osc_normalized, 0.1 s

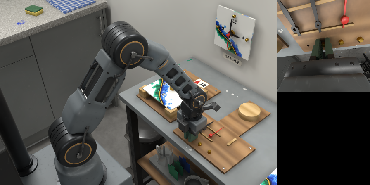R 457 -96 872, 1 0 -100, -5 -100 0, 11. Camera -171 -634 1747, 47 62 -63, 76 -64 -6

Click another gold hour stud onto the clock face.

[0.003, -0.005, 0.043, 0.000, 0.000, 0.000, 1.00]
